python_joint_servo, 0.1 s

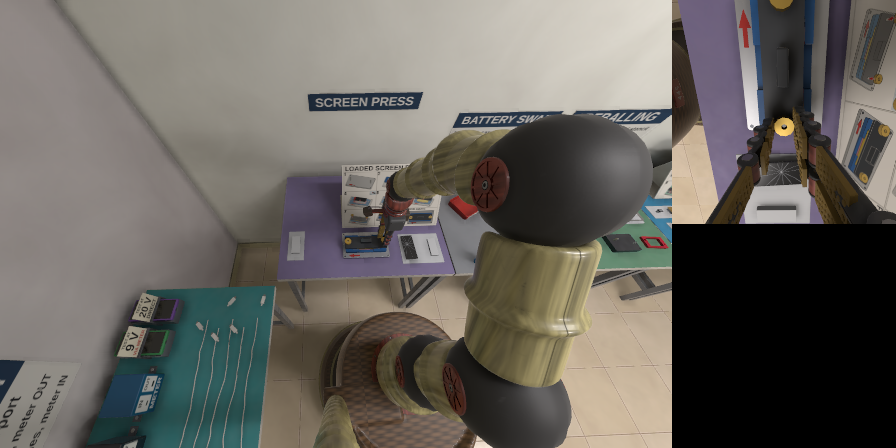R joints 3 -5 35 114 0 36 88, 436 -20 764, -1 0 -100, 100 -2 -1, 22. Torso joints 30. Camera 43 186 1508, 53 -4 -85, -8 -100 0
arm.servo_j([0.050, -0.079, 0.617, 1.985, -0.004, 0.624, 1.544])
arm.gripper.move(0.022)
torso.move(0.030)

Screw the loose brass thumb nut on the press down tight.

arm.servo_j([0.052, -0.083, 0.617, 1.988, 0.002, 0.621, 1.995])
arm.gripper.move(0.013)
